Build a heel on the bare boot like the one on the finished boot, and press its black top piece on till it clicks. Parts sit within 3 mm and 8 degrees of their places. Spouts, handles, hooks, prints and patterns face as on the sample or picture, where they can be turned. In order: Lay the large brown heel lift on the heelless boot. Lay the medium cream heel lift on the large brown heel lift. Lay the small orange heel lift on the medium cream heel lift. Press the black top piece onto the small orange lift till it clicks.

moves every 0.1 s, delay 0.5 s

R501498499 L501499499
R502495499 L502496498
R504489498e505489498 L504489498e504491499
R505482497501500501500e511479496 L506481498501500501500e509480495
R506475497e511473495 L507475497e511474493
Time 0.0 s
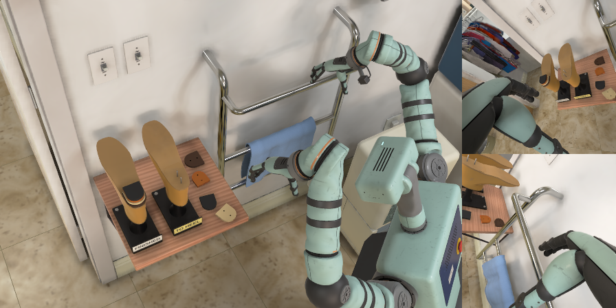C552 R583791535500600500410500544081t513490603i518589604m503590605e650795557 L536764430500600500590500456081t513510603i518411604m503410605e563777372

R504472498500500501500e508472494 L505473496500500501500e511472497
R501473499e506472494 L501473498e510472500
R499478500e505475495 L499478500e507475500
R499480500e504477496 L499480501e505478499
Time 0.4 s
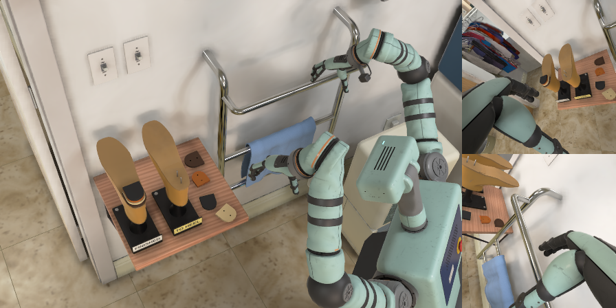C552 R584787535500600500410500544081t513490603i518589604m503590605e653790555 L536760430500600501590501456081t513510603i518411604m503410605e566771371

R500479499e504477496 L500480500e504478499
R501479499e505476496 L501479499e505477499
R501479499e504477496 L501479499e505478499
R501480499e503478496 L501480499e503479500
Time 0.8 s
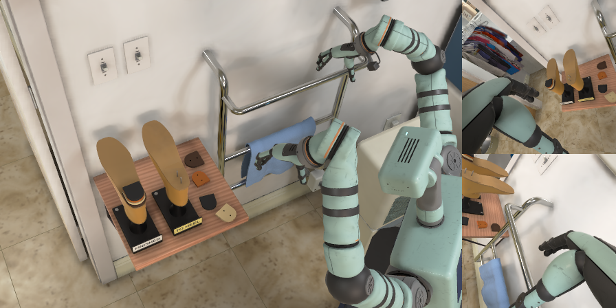C552 R585775534499600500410499544081t513490603i518589604m503590605e657777553 L538748429499600500590501456081t513510603i518411604m503410605e571759370

R500481500e503478497 L500481500e503480500
R499481500e503478496 L499482500e503479500
R499482500e502479496 L499482500e503480500
R499483500500500500500e501480497 L499482500e502480501
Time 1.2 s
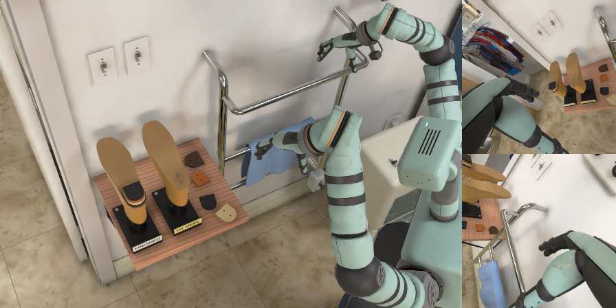C552 R585766534499600500410499544081t513490603i518589604m503590605e660767551 L538739429499600500590501456081t513510603i518411604m503410605e574748369

R499483500e501480497 L499483500500500499500e502480501
R499486500500500500500e502480498 L499487501e501482499
R499493500500500499500e501488499 L498493501e498489499
L498498500e497498501
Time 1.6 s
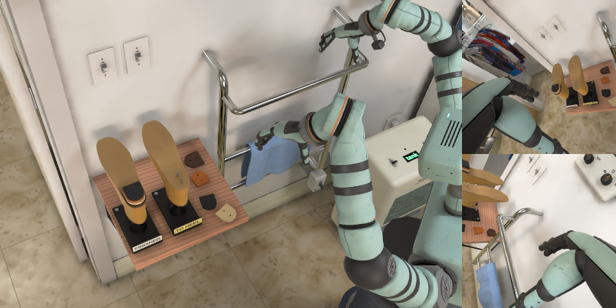C552 R584759535499600500410499544081t513490603i518589604m503590605e662757549 L537732429499600500590501456081t513510603i518411604m503410605e576739368

R499500500
hold
hold
hold
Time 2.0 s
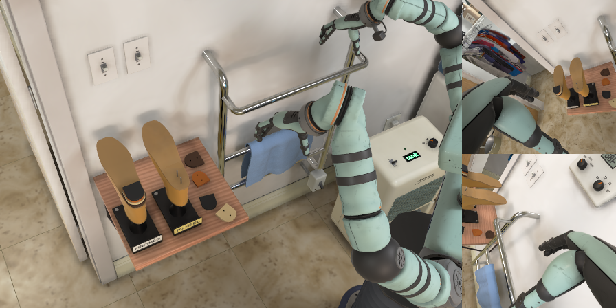C552 R583753535500600500410500544081t513490603i518589604m503590605e663750548 L536726430500600500590500456081t513510603i518411604m503410605e577732368

B501501500
B503505498
B506512495
B511520492
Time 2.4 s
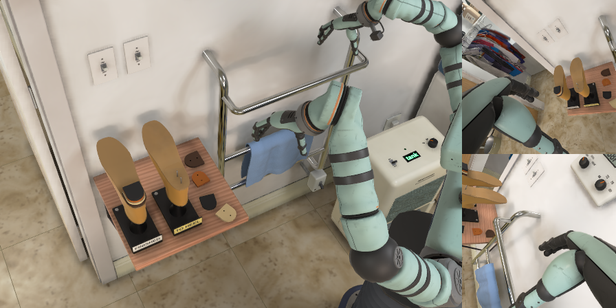C552 R582754536501600500410501544081t513490603i518589604m503590605e663749548 L535727430500600500590500456081t513510603i518411604m503410605e577732368

B515527489
B518533487
B522539485
B525545482
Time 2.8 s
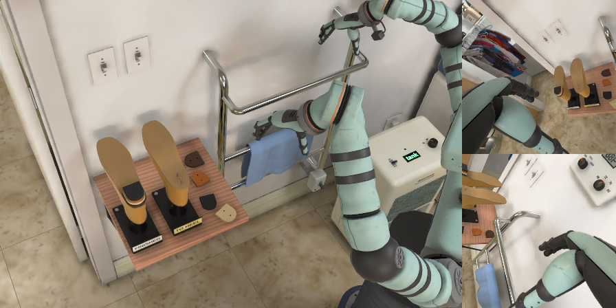C552 R583754535500600500411500545081t513490603i518589604m503590605e661749546 L535726430500600500590500455081t513510603i518411604m503410605e574732367

B528549480
B530552479
B532556478
B533558477
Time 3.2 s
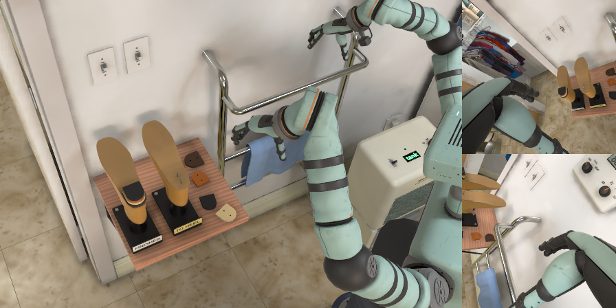C552 R572754529500600500412501548081t513490603i518589604m503590605e652749537 L520727426500600500588500452081t513510603i518411604m503410605e558732361

B534559476
B534560476
B534560476
B533559477
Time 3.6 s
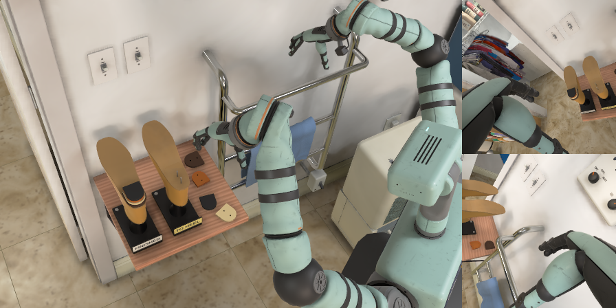C552 R557754520500600500416500554081t513490603i518589604m503590605e638749523 L499727421500600500584500446081t513510603i518411604m503410605e532732354

B532556478
B530553479
B528550480
B525545482
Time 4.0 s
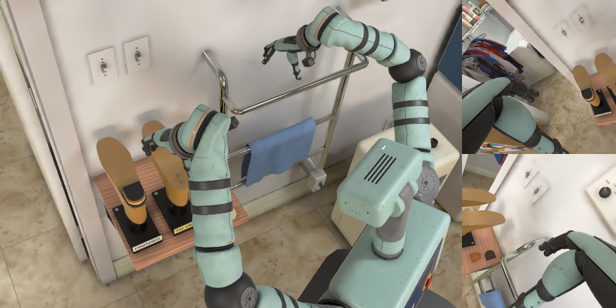C552 R539754511500600500420500560081t513490603i518589604m503590605e620749509 L473727416500600500580500440081t513510603i518411604m503410605e502732347

B522539484
B519534486
B516528489
B512521492
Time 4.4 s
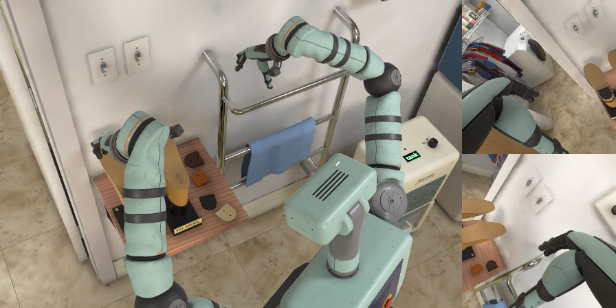C552 R521754504501600500424501565081t513490603i518589604m503590605e602749497 L449727414500600500576500435081t513510603i518411604m503410605e474732343

B508514495
hold
hold
hold
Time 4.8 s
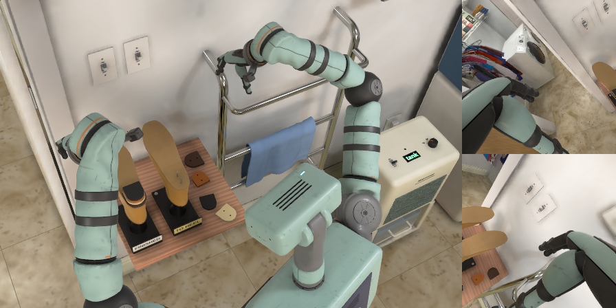C552 R510754500501600500427501568081t513490603i518589604m503590605e591749489 L434727413500600501573500432081t513510603i518411604m503410605e456731342

hold
hold
hold
hold
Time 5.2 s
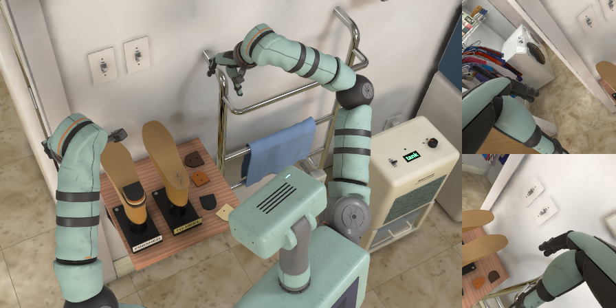C552 R508754500501600500428501569081t513490603i518589604m503590605e588749488 L431727413500600500573500431081t513510603i518411604m503410605e452731341

hold
hold
hold
hold
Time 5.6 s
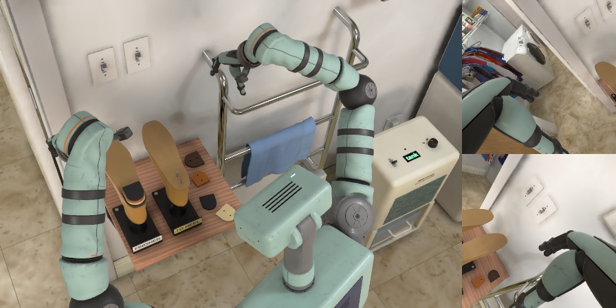C552 R508754500500600500428501569081t513490603i518589604m503590605e588749488 L432727414500600500573500431081t513510603i518411604m503410605e452732342

R499502499
R497511498500502498500e495506504
R496524497500504496500e492513508
R495539497500505495500e491521512
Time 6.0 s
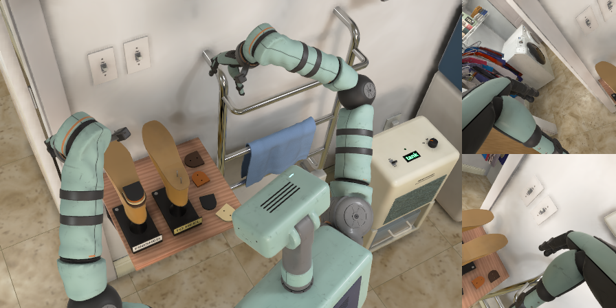C552 R508754500500600500428500569081t513490603i518589604m503590605e588749488 L432727414500600500573500431081t513510603i518411604m503410605e452731342

R495551495501507496500e491529515
R497558493501508497500e491536516
R501560491501508498500e494541516
R505557490501509500500e496543514 Le500500501
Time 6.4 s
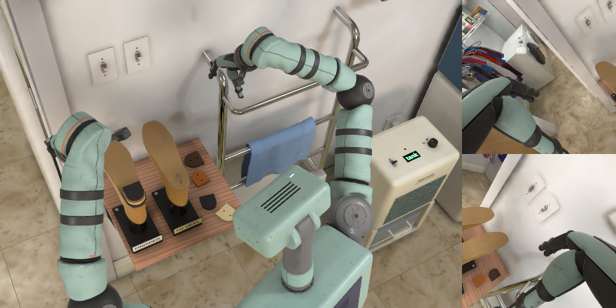C552 R507760499503600500430503571081t513490603i518589604m503590605e587752490 L432727414500600500573500431081t513510603i518411604m503410605e452731342

R508550488501509503500e500543511
R510542488501508505500e502540508
R510533490500506505500e504534505
R508523492499505504500e504525503
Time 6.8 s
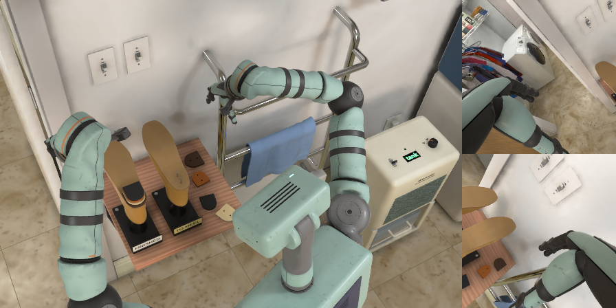C552 R506782498508600500437505578081t513490603i518589604m503590605e585762495 L431727414500600500573500431081t513510603i518411604m503410605e452732342

R506512495500503503500e502516501
hold
hold
hold
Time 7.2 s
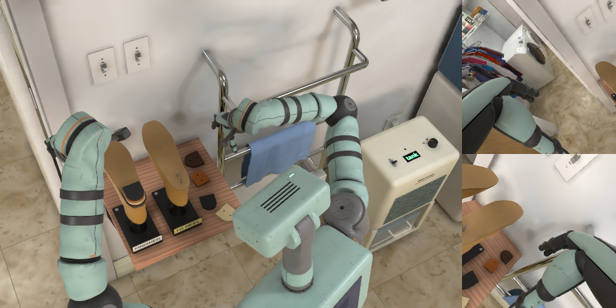C552 R509805493502600501448500586081t513490603i518589604m503590605e586784500 L432727414500600500573500431081t513510603i518411604m503410605e452731341

hold
hold
R501498498
R501497498
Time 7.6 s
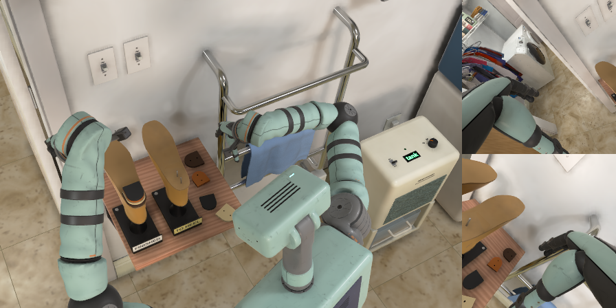C552 R510808491499600501451498587081t513490603i518589604m503590605e587787500 L432727414500600500573500431081t513510603i518411604m503410605e452731341

hold
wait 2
R499504503t500505501i500495501m500495500
R496512508500501500500
R492524516i500495501m500495500
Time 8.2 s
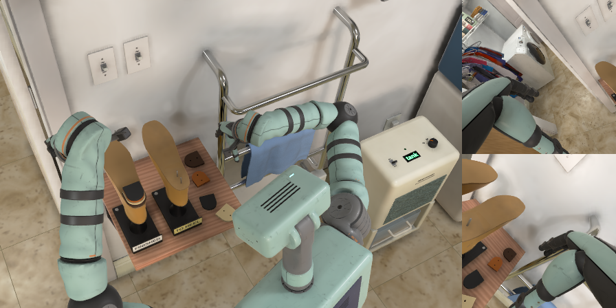C552 R510808491499600501451499587081t513490603i518589604m503590605e587787500 L432727414500600500573500431081t513510603i518411604m503410605e452731342

R487534523t500505500i500496500m500495500e496540500
R485539527t500505501i500498500m500499500e493545497
R485540528t500517501i500490501m500495500e492543494
R485540528501501501500t500504500i500498500m500498500
R485542528t500513500i500491501m500494500
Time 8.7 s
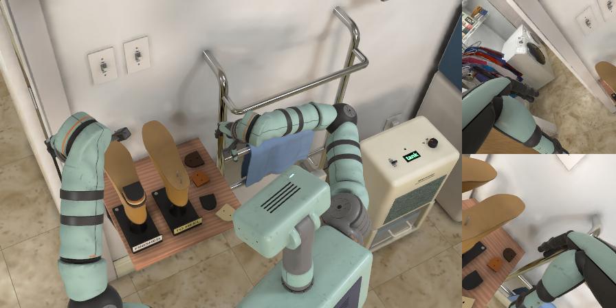C552 R509812494500600501451499587078t513494604i518584605m503585605e587793501 L432727414500600500573500431081t513510603i518411604m503410605e452731342

R486542527t500492499i500504499m499500500
R487543527t500492499m500501500
R486542528501501501500
R484541529
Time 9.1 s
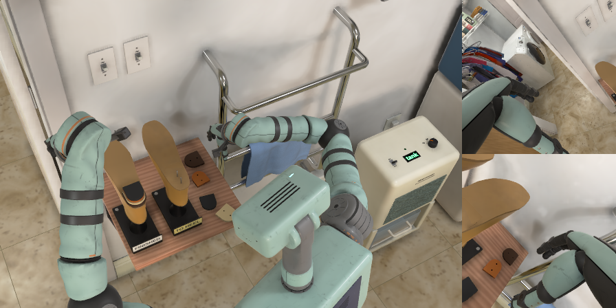C552 R503830507500600500452500587062t513504605i518577606m503581605e584811499 L432727414500600500573500431081t513510603i518411604m503410605e452731341

R482539531
R481535531501501500500
R482531528
R484528522
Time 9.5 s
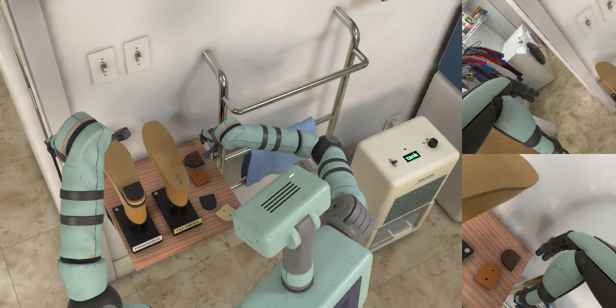C552 R497849519500600501452499588066t513501605i518579605m503580605e581822495 L432727414500600500573500431081t513510603i518411604m503410605e452731341

R490520514
R496512506
R499505501
hold
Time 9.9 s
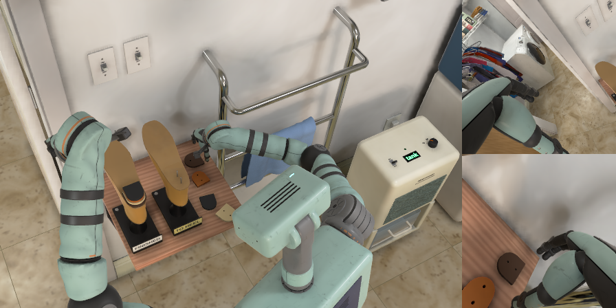C552 R490865532500600500454500589070t513498604i518580605m503580605e574826493 L432727414500600500573500431081t513510603i518411604m503410605e452731341

hold
hold
R501506499
R501514499500501501500
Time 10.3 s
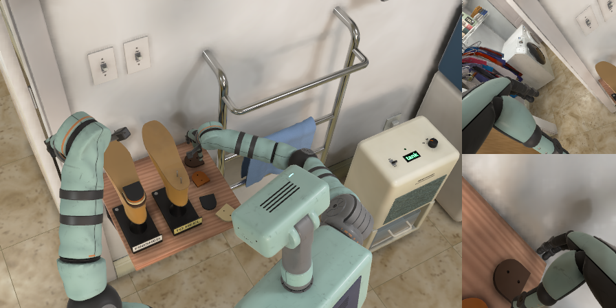C552 R486875539500600501454499589070t513498604i518580605m503580605e566828490 L432727414500600500573500431081t513510603i518411604m503410605e452731341

R500517499
R500518499
R501515500
R501511499t500504500i500496500m500497500
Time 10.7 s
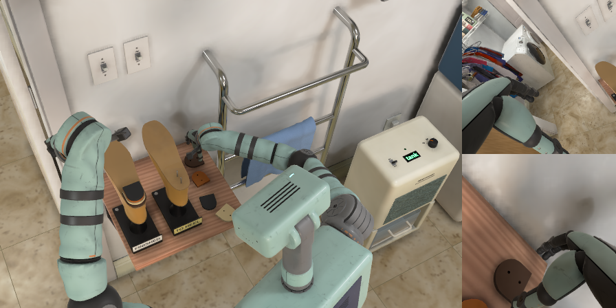C552 R486877539500600501454499589070t513498604i518580605m503580605e566828490 L432727414500600500573500431081t513510603i518411604m503410605e452731341

R501506499t500506500i500494500m500495500
R501503499t500506500i500494500m500495500
R500501499t500506500i500494500m500495500
Rt500506500i500494500m500495500
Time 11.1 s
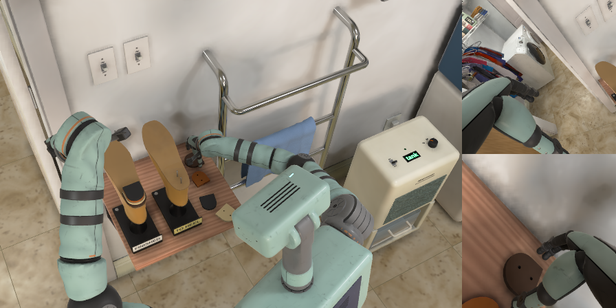C552 R485885539499600501454498589070t513498604i518580605m503580605e565831488 L432727414500600500573500431081t513510603i518411604m503410605e452731341

Rt500506500i500494500m500495500
Rt501502500i500499500m500495500
Rt501505501i500498500m500499500
Rt501512501i500495500m500498500
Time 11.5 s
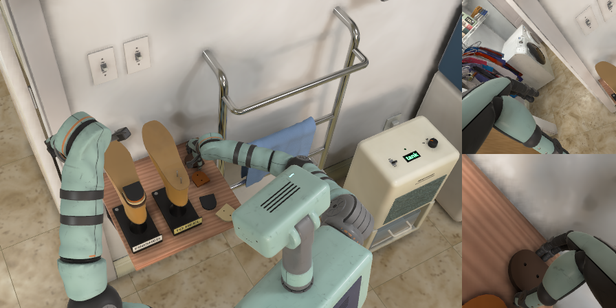C552 R485887539499600501454498589059t512503604i518574605m504575605e564832488 L432727413500600500573500431081t513510603i518411604m503410605e452731341

Rt502518500i500491500m500497500
Rt502519499i500490499m500496499
hold
hold
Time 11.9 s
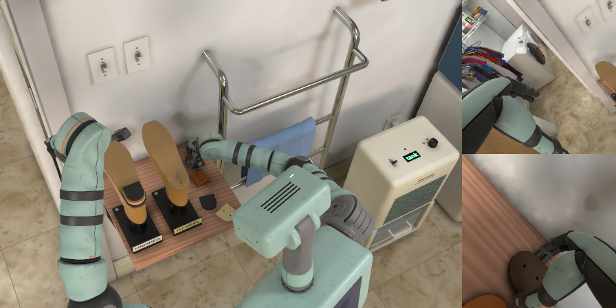C552 R485887539499600501454498589057t512502604i518571605m503572605e564832488 L432727414500600500573500431081t513510603i518411604m503410605e452731341

R501492498
R502483495500498500500
R505471488500493500500
R508463479501488500500e523490512
R510463474501485500500
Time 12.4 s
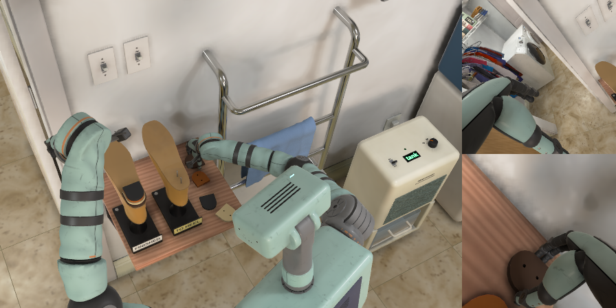C552 R485887539499600501454499589055t512504604i518570605m503572605e564832488 L432727413500600500573500431081t513510603i518411604m503410605e452731341

R511467472500483500500
R510469472499482500500
R509470473499482499500
R510469475500482499500
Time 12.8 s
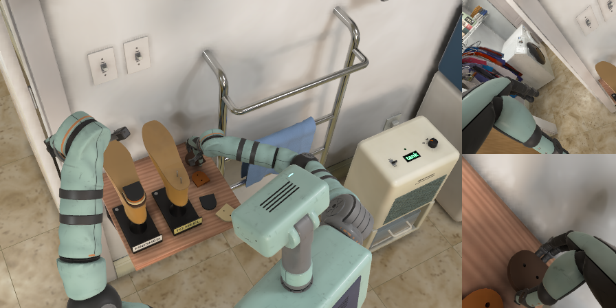C552 R487876534499600502446498584054t513505604i518571605m503572605e571829491 L431727414500600500573500431081t513510603i518411604m503410605e452731341

R509467477500482500500
R508465478499482500500
R506464479499481500500
R504465479499481500500
